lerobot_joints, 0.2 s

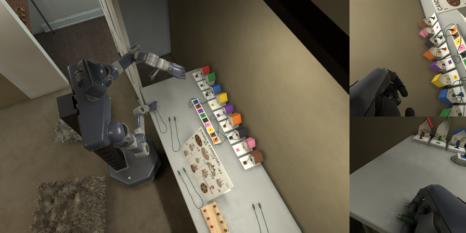R joints -9 15 -68 78 -21 -51 93, 330 195 4, -3 46 -88, 100 10 1, 11, tips 18 28 106, 18 65 107, 6 44 74, -10 41 66, -22 39 60. L joints 26 87 -56 100 53 -87 -13, 559 76 453, 56 32 -76, -50 87 0, 11, tips 17 -28 106, 18 -65 108, 6 -43 75, -10 -40 66, -22 -39 60. Torso joints 618. Base. Camera 237 -743 1607, 14 43 -89, 93 -36 -3
{"right_j1.pos": -9.1, "right_j2.pos": 14.5, "right_j3.pos": -68.0, "right_j4.pos": 78.4, "right_j5.pos": -21.4, "right_j6.pos": -50.9, "right_j7.pos": 93.1, "right_grip.pos": 11, "right_thumb_x.pos": 17.6, "right_thumb_y.pos": 28.4, "right_thumb_z.pos": 106.3, "right_index_x.pos": 17.7, "right_index_y.pos": 64.7, "right_index_z.pos": 106.8, "right_middle_x.pos": 6.5, "right_middle_y.pos": 43.9, "right_middle_z.pos": 74.3, "right_ring_x.pos": -10.2, "right_ring_y.pos": 40.8, "right_ring_z.pos": 65.9, "right_little_x.pos": -21.7, "right_little_y.pos": 39.1, "right_little_z.pos": 59.5, "left_j1.pos": 26.1, "left_j2.pos": 86.7, "left_j3.pos": -55.9, "left_j4.pos": 99.6, "left_j5.pos": 52.6, "left_j6.pos": -87.4, "left_j7.pos": -12.6, "left_grip.pos": 11, "left_thumb_x.pos": 17.5, "left_thumb_y.pos": -28.4, "left_thumb_z.pos": 106.4, "left_index_x.pos": 17.7, "left_index_y.pos": -65.3, "left_index_z.pos": 107.9, "left_middle_x.pos": 6.1, "left_middle_y.pos": -43.2, "left_middle_z.pos": 74.5, "left_ring_x.pos": -9.7, "left_ring_y.pos": -40.5, "left_ring_z.pos": 66.2, "left_little_x.pos": -21.7, "left_little_y.pos": -38.9, "left_little_z.pos": 59.7, "t1.pos": 617.8, "forward.pos": 0.0, "left.pos": 0.0, "turn_left.pos": 0.0}

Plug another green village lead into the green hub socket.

{"right_j1.pos": -9.4, "right_j2.pos": 14.9, "right_j3.pos": -67.8, "right_j4.pos": 76.8, "right_j5.pos": -20.9, "right_j6.pos": -49.9, "right_j7.pos": 93.6, "right_grip.pos": 12, "right_thumb_x.pos": 17.6, "right_thumb_y.pos": 28.3, "right_thumb_z.pos": 106.3, "right_index_x.pos": 17.3, "right_index_y.pos": 65.5, "right_index_z.pos": 107.6, "right_middle_x.pos": 6.5, "right_middle_y.pos": 43.5, "right_middle_z.pos": 73.8, "right_ring_x.pos": -10.2, "right_ring_y.pos": 40.8, "right_ring_z.pos": 65.9, "right_little_x.pos": -21.0, "right_little_y.pos": 39.3, "right_little_z.pos": 58.9, "left_j1.pos": 26.1, "left_j2.pos": 86.6, "left_j3.pos": -55.9, "left_j4.pos": 99.4, "left_j5.pos": 52.7, "left_j6.pos": -87.2, "left_j7.pos": -12.9, "left_grip.pos": 12, "left_thumb_x.pos": 17.5, "left_thumb_y.pos": -28.0, "left_thumb_z.pos": 106.2, "left_index_x.pos": 17.5, "left_index_y.pos": -65.2, "left_index_z.pos": 108.2, "left_middle_x.pos": 6.1, "left_middle_y.pos": -43.2, "left_middle_z.pos": 74.7, "left_ring_x.pos": -9.8, "left_ring_y.pos": -40.5, "left_ring_z.pos": 65.4, "left_little_x.pos": -21.5, "left_little_y.pos": -38.9, "left_little_z.pos": 59.8, "t1.pos": 617.5, "forward.pos": 0.1, "left.pos": 0.0, "turn_left.pos": 0.0}
